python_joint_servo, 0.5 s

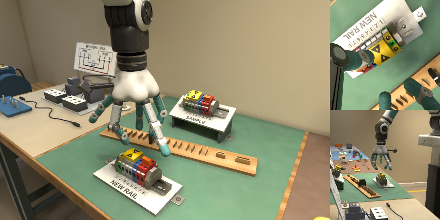R joints 9 37 109 0 33 15, 558 -78 968, 0 -1 -100, 92 -40 0, 54, tips 0 -36 147, 113 -36 129, 20 28 146, -20 28 147, -109 -35 133. Torso joints 812. Camera 144 -244 1220, 89 21 -41, 23 -97 -1
arm.servo_j([0.156, 0.652, 1.902, -0.007, 0.584, 0.265])
arm.gripper.move(0.054)
arm.move_thumb(0.000, -0.036, 0.147)
arm.move_index(0.113, -0.036, 0.129)
arm.move_middle(0.020, 0.028, 0.146)
arm.move_ring(-0.020, 0.028, 0.147)
arm.move_little(-0.109, -0.035, 0.133)
torso.move(0.812)

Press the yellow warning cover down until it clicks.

arm.servo_j([0.128, 0.424, 2.064, -0.007, 0.654, 0.292])
arm.gripper.move(0.080)
arm.move_thumb(0.000, -0.048, 0.147)
arm.move_middle(0.028, 0.039, 0.147)
arm.move_ring(-0.028, 0.039, 0.147)
arm.move_little(-0.113, -0.036, 0.129)
